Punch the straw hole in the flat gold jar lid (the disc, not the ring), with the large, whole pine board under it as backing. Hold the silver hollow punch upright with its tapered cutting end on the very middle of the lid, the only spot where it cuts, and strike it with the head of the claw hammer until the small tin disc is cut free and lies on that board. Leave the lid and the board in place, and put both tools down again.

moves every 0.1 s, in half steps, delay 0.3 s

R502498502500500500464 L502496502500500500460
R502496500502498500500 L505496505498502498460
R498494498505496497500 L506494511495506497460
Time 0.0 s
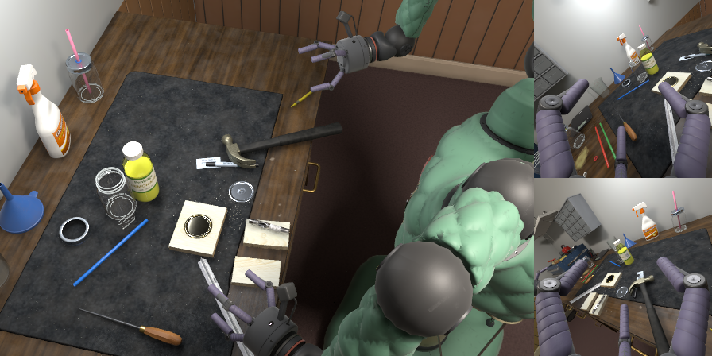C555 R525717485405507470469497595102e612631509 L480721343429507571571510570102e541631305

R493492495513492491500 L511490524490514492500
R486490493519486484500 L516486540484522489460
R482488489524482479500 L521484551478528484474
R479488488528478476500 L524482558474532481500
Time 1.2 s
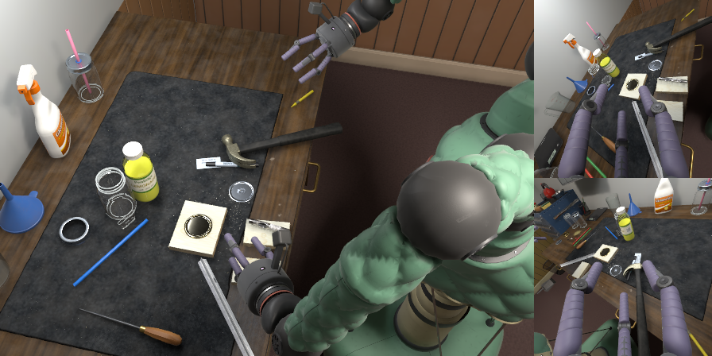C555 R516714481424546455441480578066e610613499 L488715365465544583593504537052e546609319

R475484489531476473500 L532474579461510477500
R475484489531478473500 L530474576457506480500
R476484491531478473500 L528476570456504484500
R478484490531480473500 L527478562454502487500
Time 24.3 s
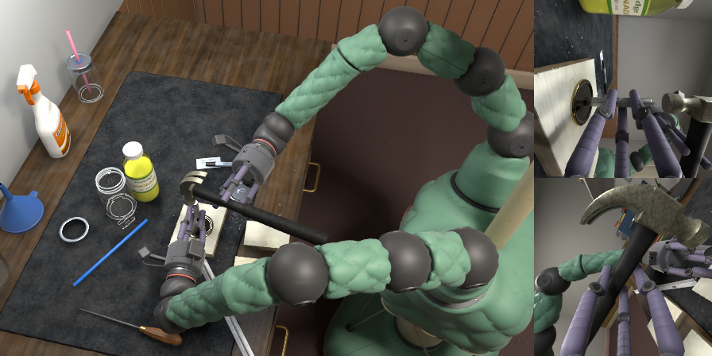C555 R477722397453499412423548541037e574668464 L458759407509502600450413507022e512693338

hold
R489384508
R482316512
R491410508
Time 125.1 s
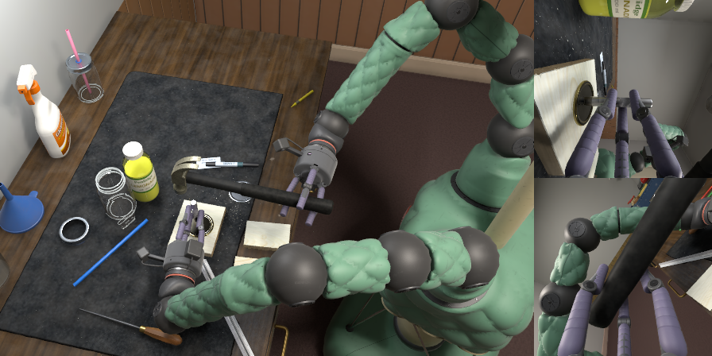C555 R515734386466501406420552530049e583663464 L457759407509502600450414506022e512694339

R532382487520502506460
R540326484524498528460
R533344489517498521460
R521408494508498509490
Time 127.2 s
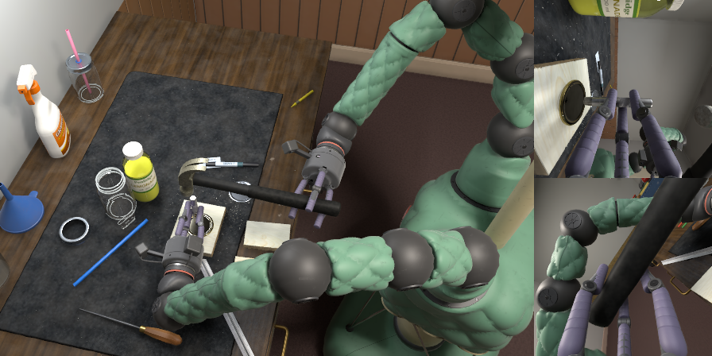C555 R520723385465500406414539532049e593655463 L457755407509503600450413507022e513690339

R503498524497500496500 L506514501
R504498528497500495500 L506516501
R504500528497500495500 L504516501
R505500524497500496500 L504512501
R503498516498500500500 L504506501
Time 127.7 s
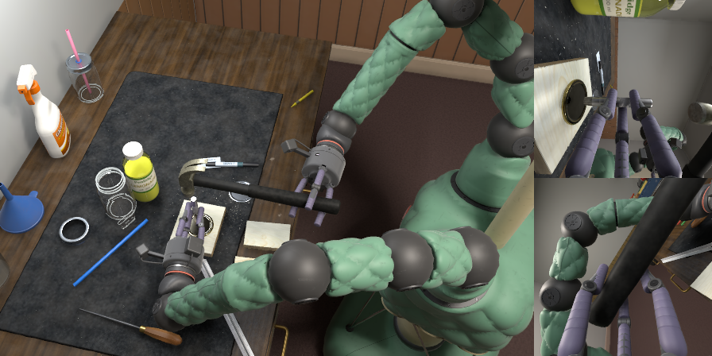C555 R520724387465501406416543532049e593655465 L457756407509503600451413507022e513692338

hold
hold
hold
R508420500512500538500
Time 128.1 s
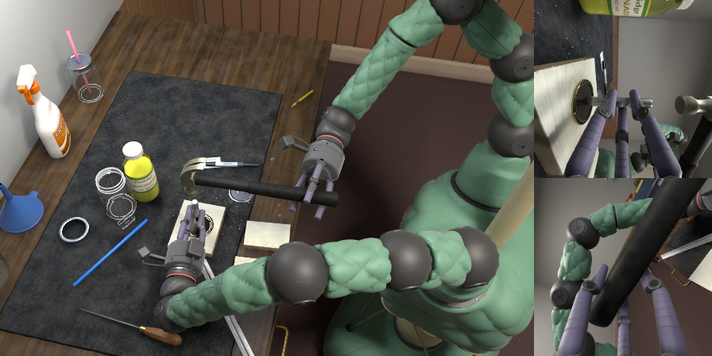C555 R520724391465501406419550531049e593656467 L458759407509502600450413507022e512693338

R514350497523500565500
R518302496530500586500
R522310496531500583500
R516350497523500565500
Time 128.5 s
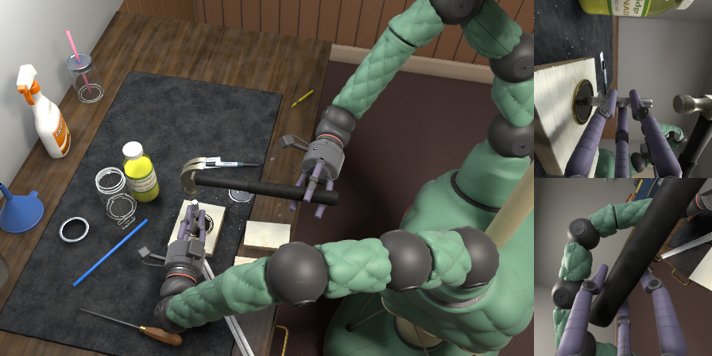C555 R520720391465501406416544531049e599651466 L458759407509502600450414506022e512693338

R510410500512500540500
R498544502495500495500
R491680506480500449500
R486774509466500415500
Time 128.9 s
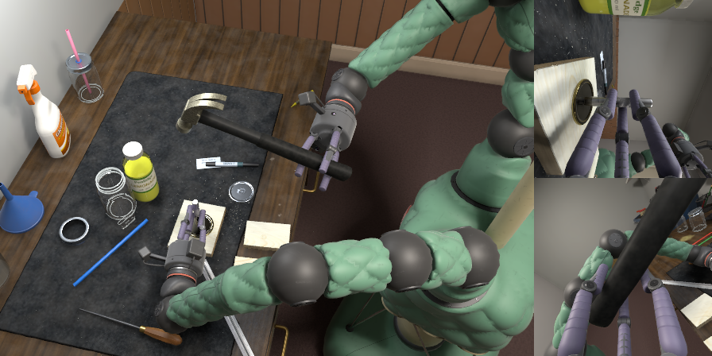C555 R523691390465501406406502535049e616642465 L458759407509502600450413506022e512693338

R486788509465500409500e295644523
R487774509467502417500e309666526
R491750508471502428500e338678527
R504638501487502458500
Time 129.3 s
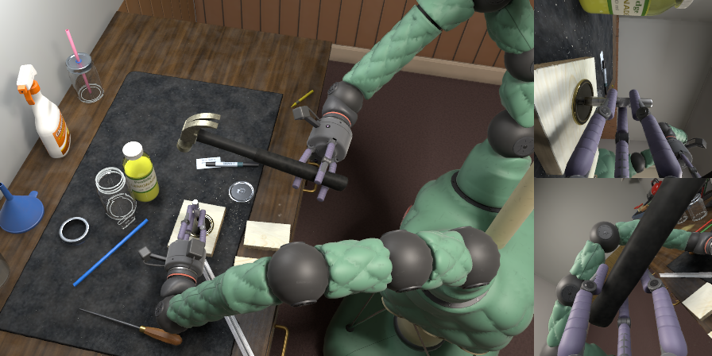C555 R520719391466501406412534532049e593656467 L458759407509502600450414506022e512693338

R529512490501500463460
R547380478517500505460
R554304477524498530460
R544264485523498544460
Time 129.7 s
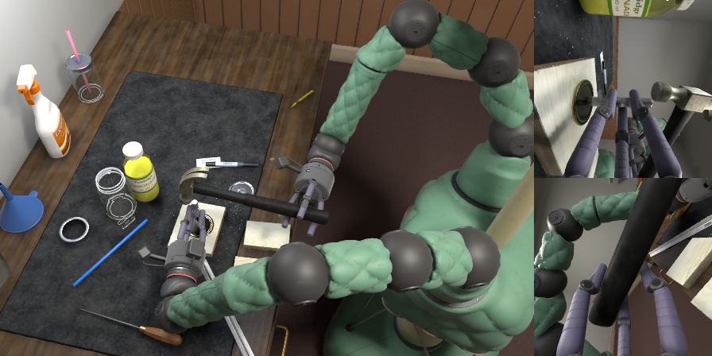C555 R517748393465494407418550527053e576674470 L458759407509502600450414506022e512694338

R527258491527496562490
R506270499526498566490
R500298502523498563490
R500344502517500552500
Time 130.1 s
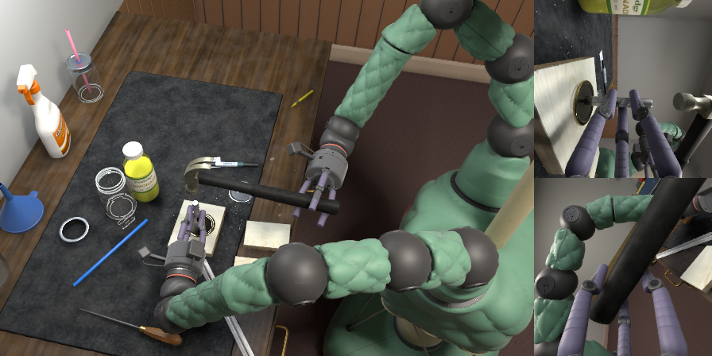C555 R523721390464500407412532534049e600651466 L458759407509502600450413507022e512693338

R499416504509502533500
R495556505492502489500
R487690509476500444500
R484776509466500415500
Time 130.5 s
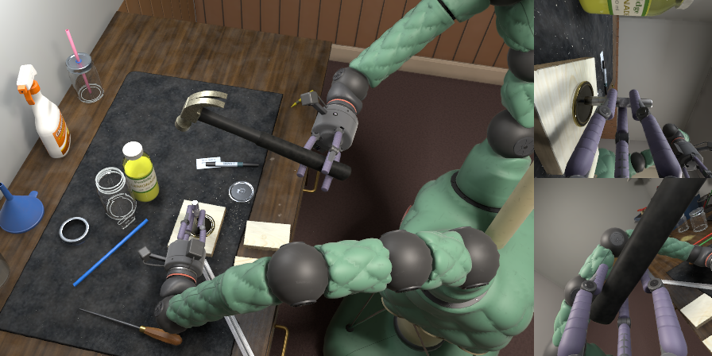C555 R523691390466501406406501534049e616642465 L458759407509502600450413507022e512693338

R486788509465500409500
R489772508469502418500
R493742506474502430500
R508628500487502458500
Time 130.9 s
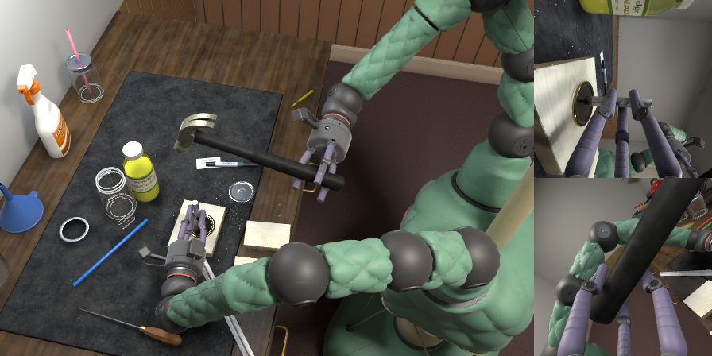C555 R520720391466501406412536532049e592657467 L458759407509502600450414506022e512693338

R528500488502500467460
R541378480519500504460
R548326476524498526460
R542348485516496519490
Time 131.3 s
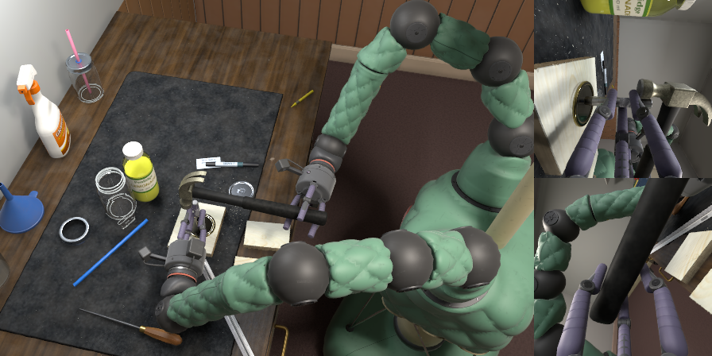C555 R518747393464493407418550528053e578674469 L458759407508503600448415507022e512693338

R527408492508496511490
R508458500503498505490
hold
hold
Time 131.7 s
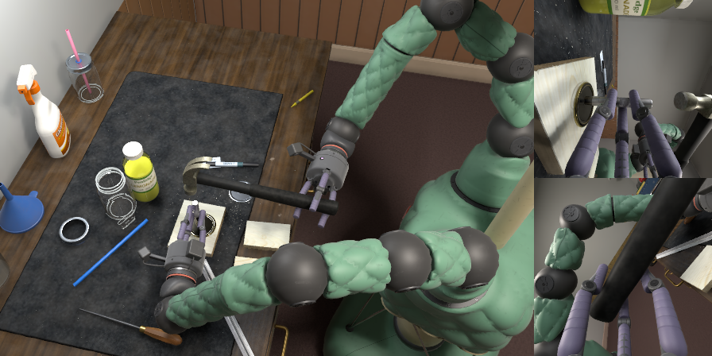C555 R524727390464500407413538533050e595655466 L458759407509502600451413507022e512693338

R502490502503500514500
hold
R502494500502500512500
hold
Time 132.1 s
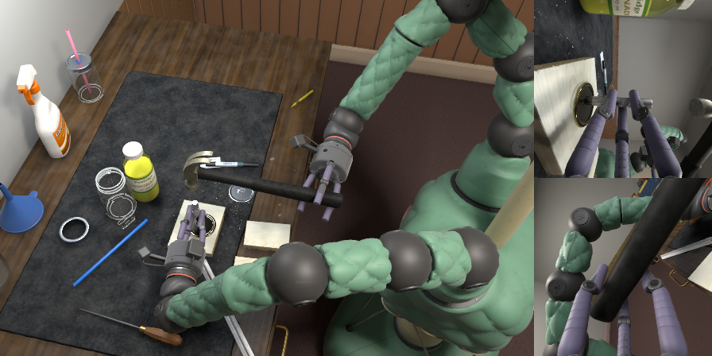C555 R524724390465501406414540532049e596654466 L458759407509503600450414507022e512693338

hold
hold
hold
hold
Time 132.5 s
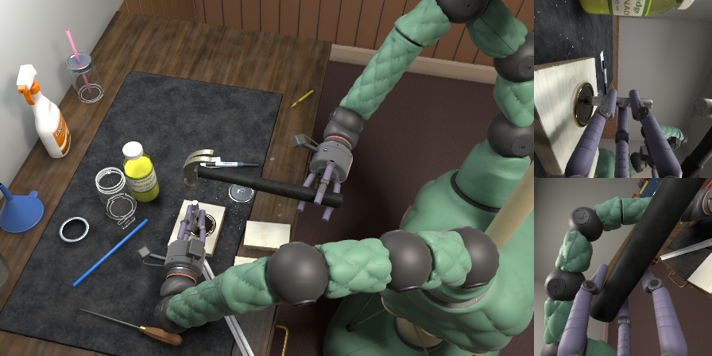C555 R524724390465501406414539533049e596655466 L458759407509503600450413507022e512693338

hold
R502496502
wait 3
R502494502502500510500 L506498501502500508500
L510498500501500516500
R502494502502500512500 L512498500502500520500
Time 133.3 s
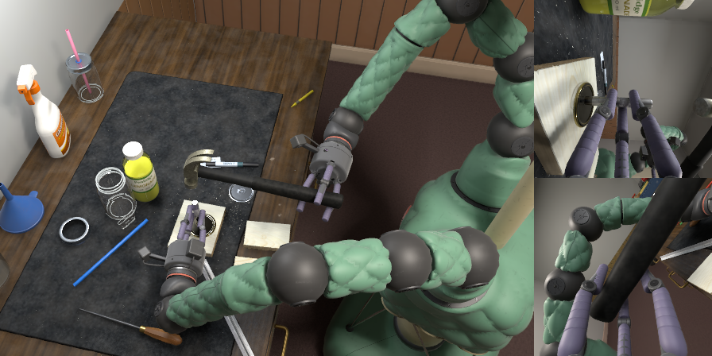C555 R524724390465501406414539532049e596655466 L458759407509502600450413507022e512693338

L510498500502500518500
L504498501499500504500
L496498501498500490500
L494490501496500482500
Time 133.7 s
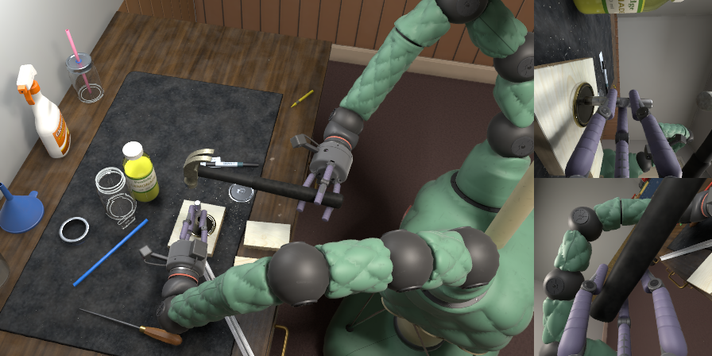C555 R524724390465500406413537533049e596655466 L459759407509502600458409505022e513693338

L494482501499500484500
L498472500
L500468502
R504494501502500510500 L502474502
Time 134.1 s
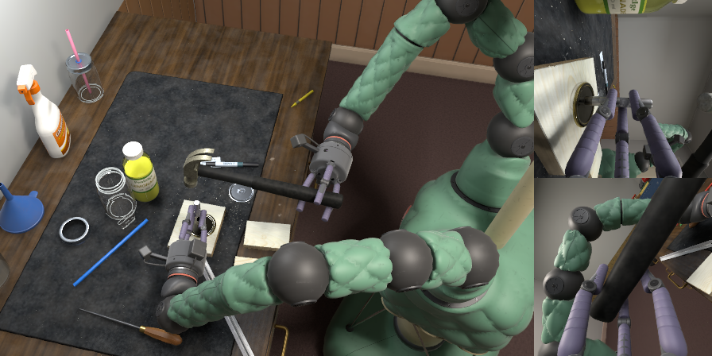C555 R524725390465500406413537533049e596655466 L458758407509503600452412507022e513692338

hold
hold
hold
hold
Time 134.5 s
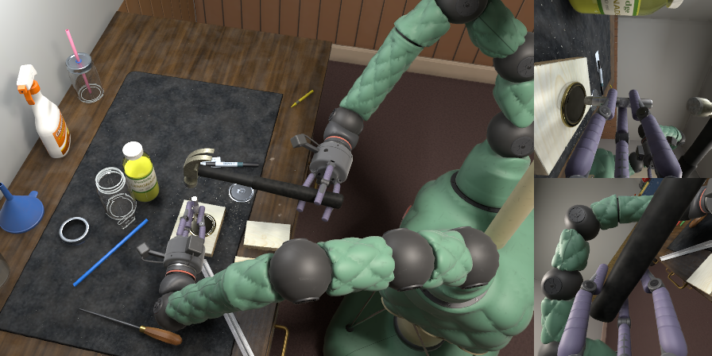C555 R524724390465500406413537533049e596655466 L458755407509502600451413506022e513690338

R502494502501500506500 L506502499
R503494504498500502500 L508508500
R503496504498500498500 L512514500
R503496505497500496500 L512516500
R503496505497500496500 L508514500
R503496505498500498500 L506512501498500500500
